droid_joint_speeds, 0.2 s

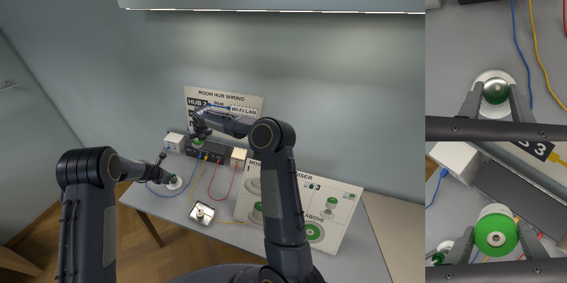R joints -7 51 12 62 -39 50 -157, 696 -109 224, 44 6 -90, 10 -99 -2, 59. L joints -19 58 -24 87 64 27 80, 610 57 70, 36 -44 -82, -77 -64 0, 35. Torso joints 546. Base. Camera 56 -21 768, 73 -19 -66, -25 -97 0

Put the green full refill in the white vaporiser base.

[0.00, 0.00, 0.00, 0.00, 0.00, 0.00, 0.00, 0.55, 0.11, 0.09, 0.10, -0.03, 0.07, -0.08, -0.14, 1.00, 0.000, 0.000, 0.000, 0.00]
